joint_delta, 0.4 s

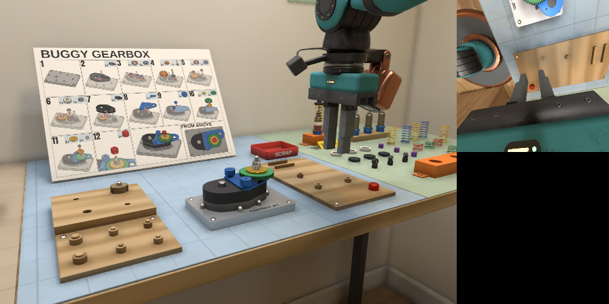R joints 26 -22 126 1 76 85, 386 -159 898, 1 1 -100, 93 -36 0, 23. Camera 132 411 1044, 64 -73 -26, -75 -66 0

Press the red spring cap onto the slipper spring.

R623504547495449378503
